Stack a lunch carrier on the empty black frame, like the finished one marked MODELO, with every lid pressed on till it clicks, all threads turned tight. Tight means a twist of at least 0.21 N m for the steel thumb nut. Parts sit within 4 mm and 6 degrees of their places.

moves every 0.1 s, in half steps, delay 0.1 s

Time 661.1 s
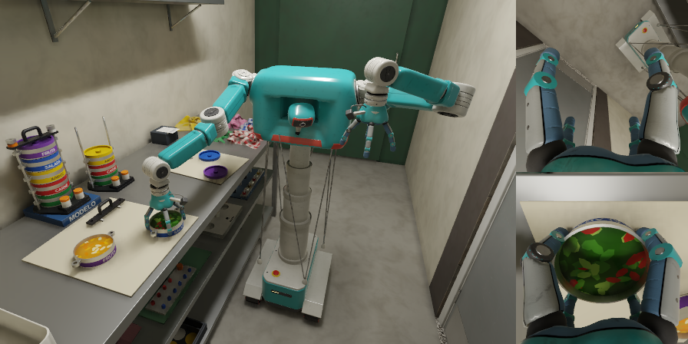C528 R416667459499600501410500456108t500439624i561500624m500560624r441500624e458594514 L583591455501600501405500532126t500573623i573500623m500427623r427500623e648561472

R501478502
R499456502e529470485
R495432505
R490418515
R472418533501498502500
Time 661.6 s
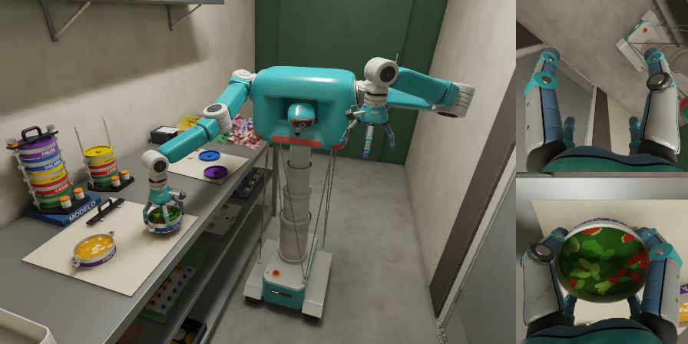C528 R415658460499600501410500456108t500439624i562500624m500560624r441500624e465586511 L583591454501600501405500532126t500573623i573500623m500427623r427500623e648561472

R458428549500494500500
R445438563500490500500
R439440569500490500500e489464499
R434440575500492500500m501445489e480464502
R434442575500492500500m501445489e470468504
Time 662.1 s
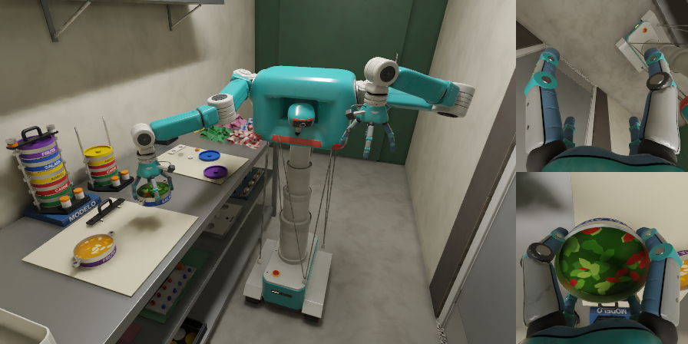C528 R402640475500600501413500451108t500439624i562500624m500560624r441500624e465576510 L583591454501600501405500532126t500573623i573500623m500427623r427500623e648561472

R436444574500490500500m501445489e467470507
R435440573501490502500m501445489e461472509
R436440574501490502500m502445489e458474512
R436442574500490500500m502445489e451470516
R436442574500492500500m502445489e446470522
